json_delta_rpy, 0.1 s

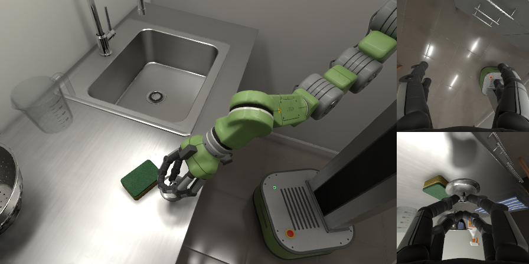R 739 113 1003, 63 13 -76, -20 98 0, 13, tips 18 -14 145, 18 16 146, -18 5 146, -18 -5 146. L 592 545 953, 0 0 -100, 0 -100 0, 126, tips 18 74 147, 18 -74 147, -18 -74 147, -18 74 147. Camera 733 340 1520, -13 -57 -81, -99 13 6

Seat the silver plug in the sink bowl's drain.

{"right": {"position": {"x": 2.2, "y": -23.6, "z": 0.9}, "rotation": {"roll": 0.0, "pitch": 0.0, "yaw": -1.4}, "grip": 0.00}}
